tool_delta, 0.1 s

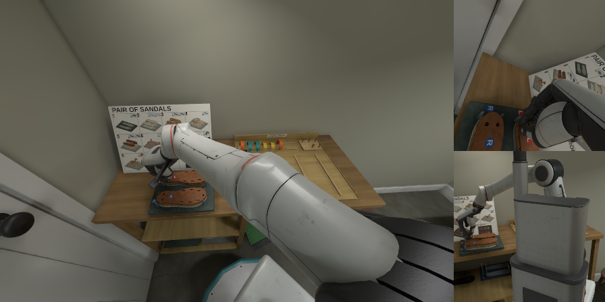R -244 521 351, 3 100 9, -90 -1 43, 0, tips 22 61 176, 34 74 177, 9 71 177, -14 61 79, -31 59 72. Base. Head 43 46. Camera 1389, 0 72 69, 100 0 0

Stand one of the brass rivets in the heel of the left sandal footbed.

R500500500t500497500i500503500m500505501r500498503l501498505 B500500500
